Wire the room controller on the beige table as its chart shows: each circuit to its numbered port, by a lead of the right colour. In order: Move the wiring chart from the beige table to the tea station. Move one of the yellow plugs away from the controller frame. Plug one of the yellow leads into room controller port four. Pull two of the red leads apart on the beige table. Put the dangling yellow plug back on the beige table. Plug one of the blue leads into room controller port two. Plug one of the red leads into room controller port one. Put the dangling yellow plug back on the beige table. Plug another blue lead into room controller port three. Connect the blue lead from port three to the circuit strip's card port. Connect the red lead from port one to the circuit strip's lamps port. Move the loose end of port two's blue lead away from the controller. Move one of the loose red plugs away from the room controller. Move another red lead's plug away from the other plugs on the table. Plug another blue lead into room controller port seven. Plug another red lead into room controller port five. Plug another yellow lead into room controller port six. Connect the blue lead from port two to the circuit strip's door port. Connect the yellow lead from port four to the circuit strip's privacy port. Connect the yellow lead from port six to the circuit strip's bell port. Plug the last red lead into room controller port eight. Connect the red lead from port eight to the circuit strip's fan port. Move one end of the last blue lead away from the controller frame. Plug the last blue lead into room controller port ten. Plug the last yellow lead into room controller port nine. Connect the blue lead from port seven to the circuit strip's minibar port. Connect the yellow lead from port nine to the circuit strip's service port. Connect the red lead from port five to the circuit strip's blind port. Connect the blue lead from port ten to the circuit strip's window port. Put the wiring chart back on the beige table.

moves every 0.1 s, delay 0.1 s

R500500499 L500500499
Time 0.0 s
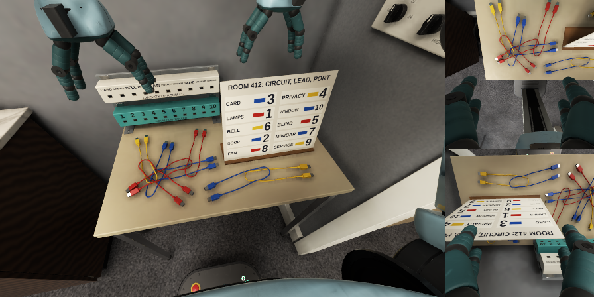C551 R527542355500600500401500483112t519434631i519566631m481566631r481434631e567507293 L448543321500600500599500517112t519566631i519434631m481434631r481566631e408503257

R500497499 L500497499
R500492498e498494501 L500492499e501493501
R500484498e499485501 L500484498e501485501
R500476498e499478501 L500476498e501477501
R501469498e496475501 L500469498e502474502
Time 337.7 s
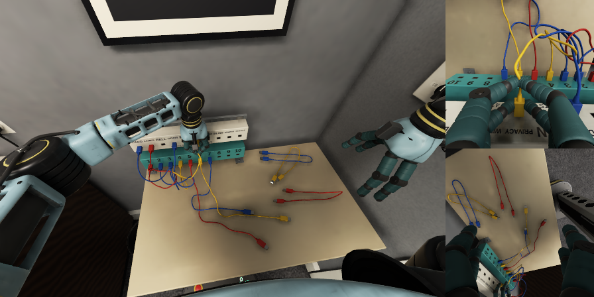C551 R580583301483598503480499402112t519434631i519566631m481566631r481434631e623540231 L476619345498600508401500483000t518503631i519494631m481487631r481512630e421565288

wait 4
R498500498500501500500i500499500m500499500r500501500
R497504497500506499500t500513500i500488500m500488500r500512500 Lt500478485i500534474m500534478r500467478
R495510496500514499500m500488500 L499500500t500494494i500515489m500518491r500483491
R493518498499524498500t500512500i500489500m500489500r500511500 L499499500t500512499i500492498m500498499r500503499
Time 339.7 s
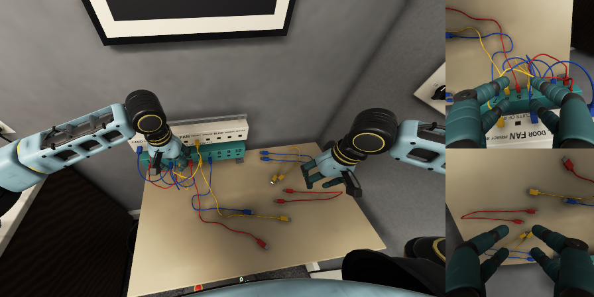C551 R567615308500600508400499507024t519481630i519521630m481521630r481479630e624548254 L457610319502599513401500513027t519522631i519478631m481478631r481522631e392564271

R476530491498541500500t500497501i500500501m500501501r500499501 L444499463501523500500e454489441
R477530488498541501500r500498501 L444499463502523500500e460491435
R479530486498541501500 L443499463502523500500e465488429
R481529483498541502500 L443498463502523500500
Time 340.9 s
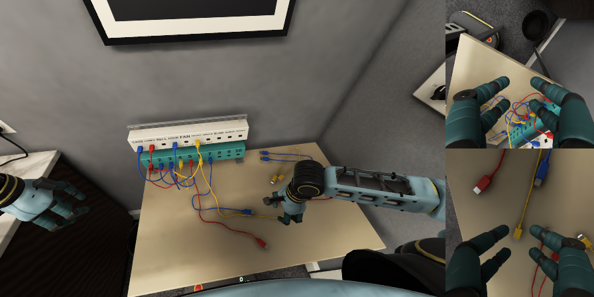C551 R550648297500600500492500600027t519478631i519521631m481521631r481479631e618572268 L400609284519597513443500582027t519522631i519478631m481478631r481522631e376547202

R497525500 L446499467501523498500
R500515499500504501500 L454499471501520499500
R501507499 L465498477501516499500
R501502499 L480499485
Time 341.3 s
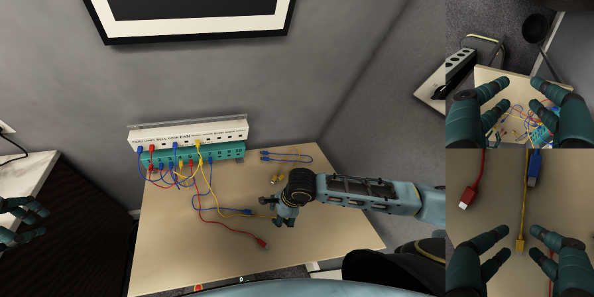C551 R550654297499600500502500600027t519478631i519521631m481521631r481479631e617574269 L383608274525596510464500593027t519522631i519478631m481478631r481522631e379546193

L491499493
hold
hold
hold
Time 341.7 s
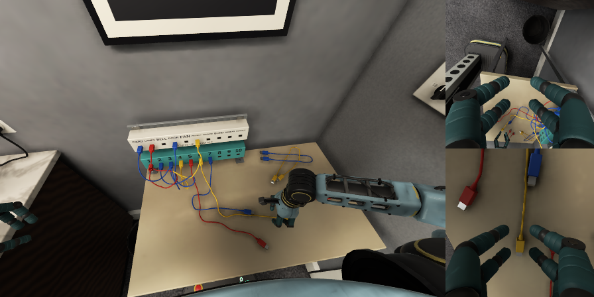C551 R550654297499600500502500600027t519478631i519521631m481521631r481479631e617574269 L381608272525596509468500595027t519522631i519478631m481478631r481522631e380546192

hold
hold
L502499499
R502500500
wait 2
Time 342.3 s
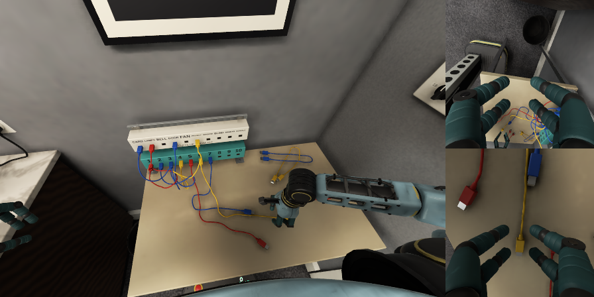C551 R550654297499600500502500600027t519478631i519521631m481521631r481479631e617574269 L381608272525596509467500595027t519522631i519478631m481478631r481522631e380546193

L501500500
hold
hold
R503507500501504500500 Lt500512500i500488500m500488500r500512500
R505515501501508500500 Lt500524500i500476500m500476500r500524500
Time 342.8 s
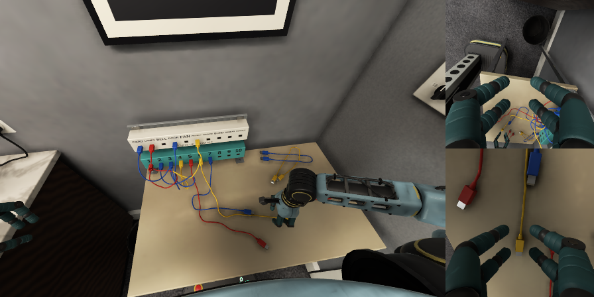C551 R550654298499600500503500600027t519478631i519521631m481521631r481479631e617574269 L381608273525596509467500595028t519522631i519478631m481478631r481522631e379546193

R506521501501509500500 Lt500533500i500466500m500466500r500534500
R504522501500507500500 Lt500530500i500468500m500468500r500532500
R503518500500504500500 Li500476499m500476499r500524499
R501514499 Lt500511499
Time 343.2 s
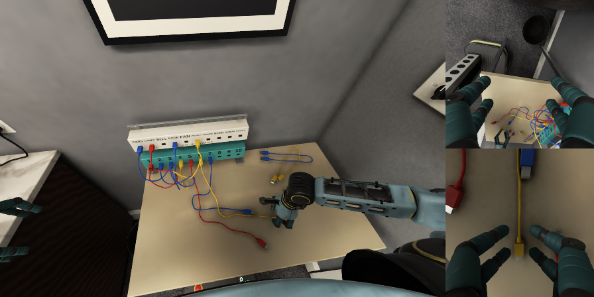C551 R551661298499600500512500599027t519478631i519521631m481521631r481479631e616577269 L381608273525596509467500595100t519559632i519443632m481443632r481557632e379546193

R501509499
hold
hold
hold
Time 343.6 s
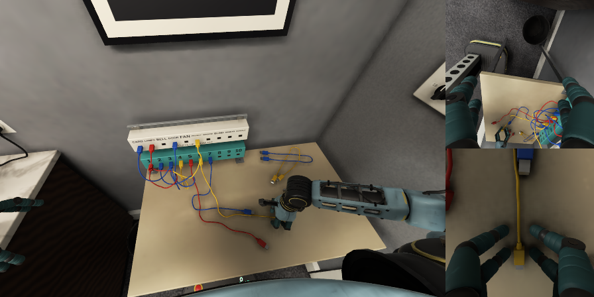C551 R552664298499600500513500599027t519478631i519521631m481521631r481479631e615578269 L381608273525596509467500595112t519566631i519434631m481434631r481566631e379546193

Rt500505500i500495500m500495500r500505500
hold
R501501499t500505500i500495500m500495500r500505500
Rt500505500i500495500m500495500r500505500
Rt500505500i500495500m500495500r500505500
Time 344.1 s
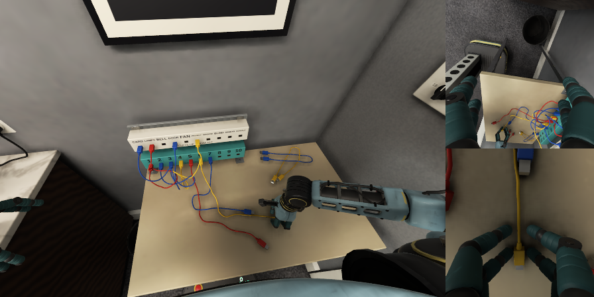C551 R552664298499600500513500599017t519484631i519516631m481517631r481483631e616578269 L381608273525596509467500595112t519566631i519434631m481434631r481566631e379546193

Rt500505500i500495500m500495500r500505500
Rt500505500i500495500m500499500r500501500 L501499499
Rt500505500i500495500r500500499
Rt500505500i500495500
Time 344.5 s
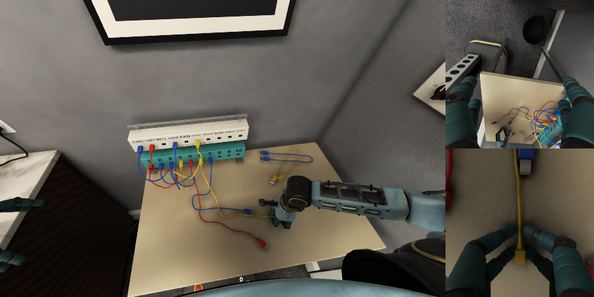C551 R552664298499600500513500599004t519490631i519510631m481515632r481485631e616578269 L381608273525596509467500595112t519566631i519434631m481434631r481566631e380546193

Rt500505500i500495500
Rt500509496i500485493m500484494r500516494
Rt500519488i500471481m500469483r500531484
Rt500527481i500461469m500459472r500540473
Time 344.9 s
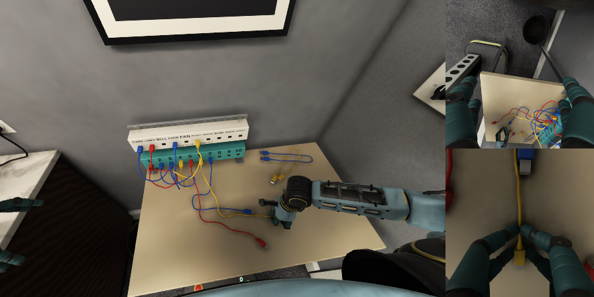C551 R552664298499600500513500599000t519493631i519507631m481514631r481487630e616578269 L381608272525596509467500595112t519566631i519434631m481434631r481566631e380546193

Rt500526482m500460472
R500499499t499525484i500464471
R500498499
R500494499
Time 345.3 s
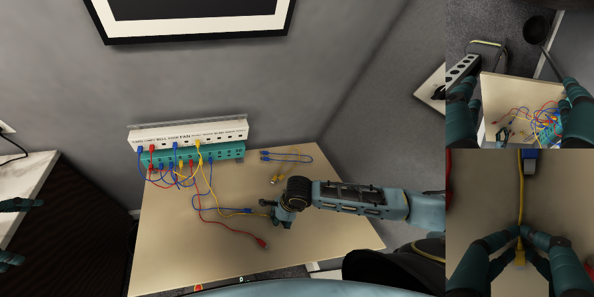C551 R552664298499600500513500599000t519495630i519506630m481513631r481488630e616578269 L381608272525596509467500595112t519566631i519434631m481434631r481566631e380546193

R501487499
R500473499
R498459500500498500500
R488452503500491500500
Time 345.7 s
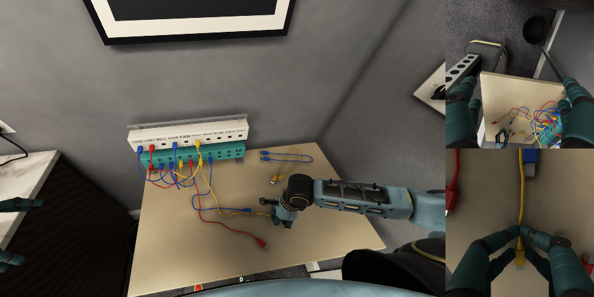C551 R551658298499600501513500599000t519495630i519506630m481513631r481488630e617574268 L381608272525596509467500595112t519566631i519434631m481434631r481566631e379546193

R477452506500482499500
R465455510500473500500
R458458512500468500500
R452463513500467500500e465520540
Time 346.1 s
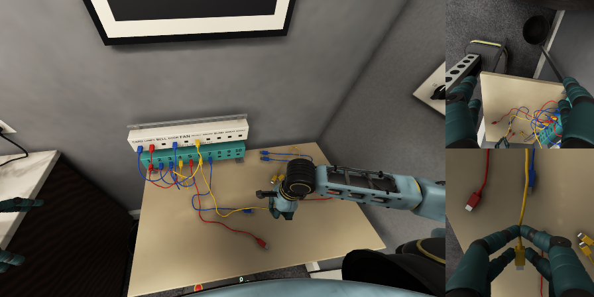C551 R543642301499600501491499600000t519495630i519506630m481513631r481488630e613576275 L381608272525596509467500595112t519566631i519434631m481434631r481566631e379546193

R448467512500468499500e457520544
R445472511500470499500e449518545
R443475510500472499500t500524484e444514543
R442477510501474499500
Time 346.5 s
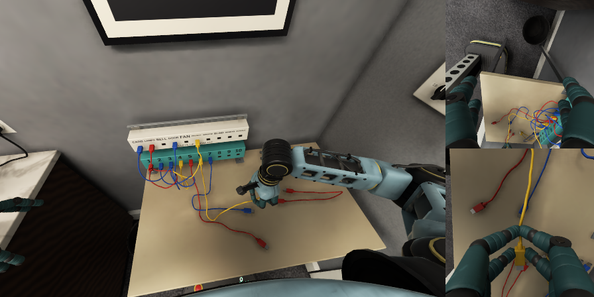C551 R525631305500600500455500589000t519495630i519505630m481513631r481488630e597583290 L381608272525596509467500595112t519566631i519434631m481434631r481566631e380546193

R441478510501475499500
R441478509501475500500e441489535
R442478509501474500500e443480532
R443478510502474500500e445470529
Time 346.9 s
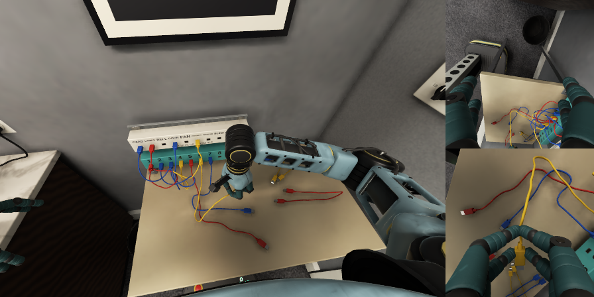C551 R505624309501600500430501571000t519495630i519505630m481513631r481488630e577581302 L381608272525596509467500595112t519566631i519434631m481434631r481566631e380546192

R443478511502474500500e444472522
R443478512502475501500e444475515
R443478512501475501500e444478509
R443478512501474501500
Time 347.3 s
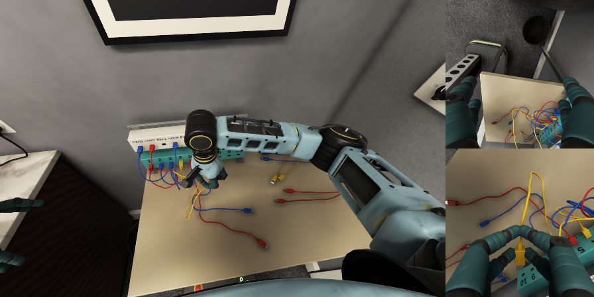C551 R485616313502600502411501546000t519495629i519505630m481513631r481488630e557572309 L381608272525596509467500595112t519566631i519434631m481434631r481566631e380546192

R445479512502475501500
R453481510502478501500
R464485507502484501500
R479491504501490502500
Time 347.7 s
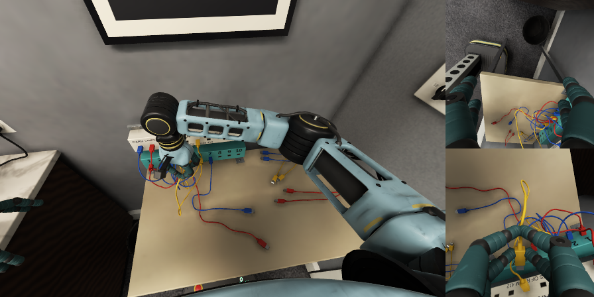C551 R466609317502600504402501519000t519495629i519505630m481513631r481488630e540565308 L381608272525596509467500595112t519566631i519434631m481434631r481566631e380546192

hold
R499499501
hold
hold
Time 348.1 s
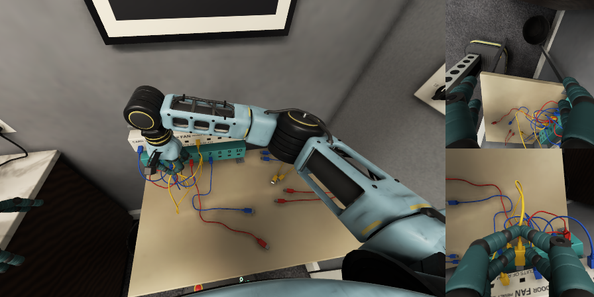C551 R462608318500600504401500513000t519495629i519505630m481513631r481488630e538564308 L381608272525596509467500595112t519566631i519434631m481434631r481566631e380546192

hold
B500499502
B499495511
B498489528
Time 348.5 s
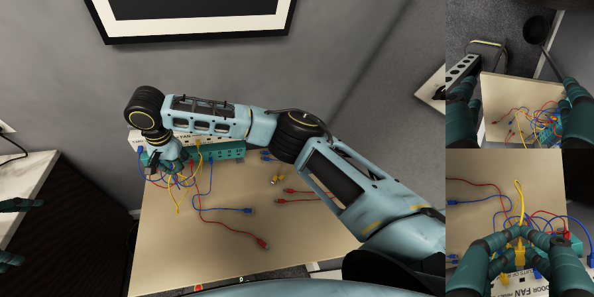C551 R462608318500600504401500513000t519495629i519505630m481513631r481488630e538565308 L382608272525596509467500595112t519566631i519434631m481434631r481566631e381546191

B497482546
B496477558
B495474562
B496475560
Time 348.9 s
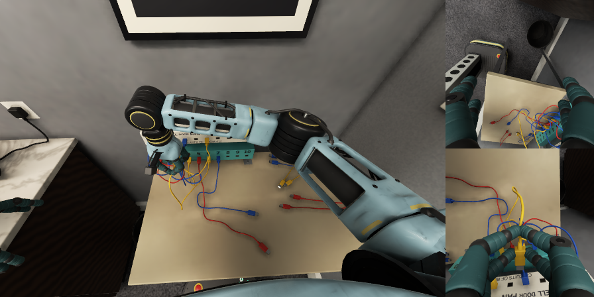C551 R463608318500600504401499513000t519495629i519505630m481513631r481488630e538565308 L382608272525596509468500595112t519566631i519434631m481434631r481566631e383546189

B497479552
B497485537
B498493518
hold
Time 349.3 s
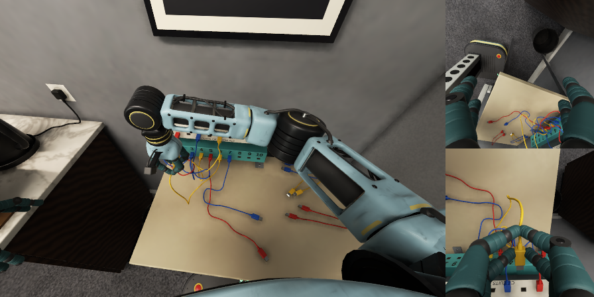C551 R462608318500600504401499513000t519495629i519505630m481513631r481488630e537565308 L381608272525596509467500595112t519566631i519434631m481434631r481566631e379546192

hold
hold
hold
hold
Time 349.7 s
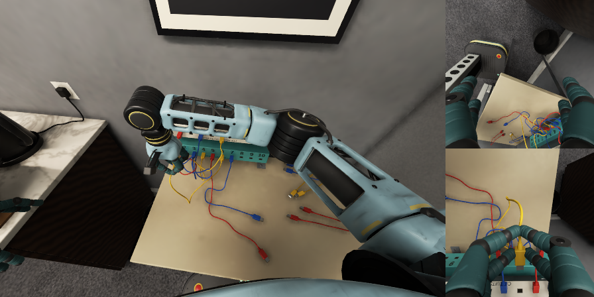C551 R462608318500600504401500513000t519495629i519505630m481513631r481488630e538565308 L382608272525596509467500595112t519566631i519434631m481434631r481566631e381546192

hold
hold
hold
R502499510
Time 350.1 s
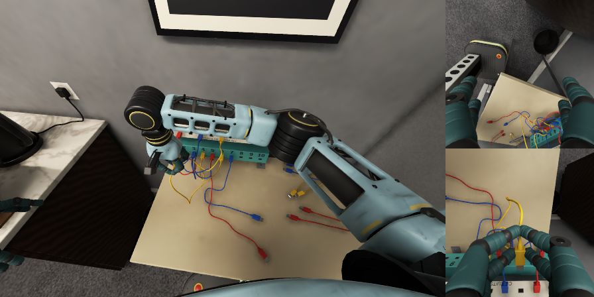C551 R462608318500600504401499513000t519495629i519505630m481513631r481488630e538565308 L381608272525596509467500595112t519566631i519434631m481434631r481566631e380546192

R504498523
R506497540
R506499550
R506505552
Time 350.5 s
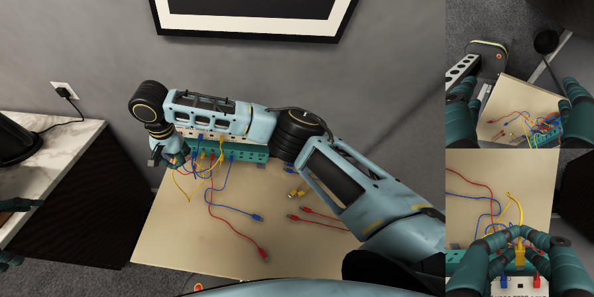C551 R463608327500600504401500513000t519495629i519505630m481513631r481488630e537563308 L381608272525596509467500595112t519566631i519434631m481434631r481566631e380546192

R506512548
R506520538
R505524528
R504523518
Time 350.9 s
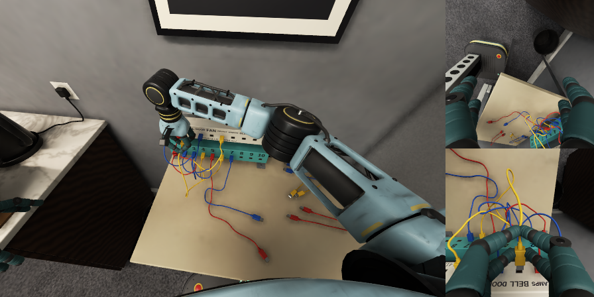C551 R465612343500600503401500513000t519495629i519505630m481513631r481488630e533563306 L381608272525596509467500595112t519566631i519434631m481434631r481566631e380546192

R503519510
R502512505
hold
R502501500501500500500
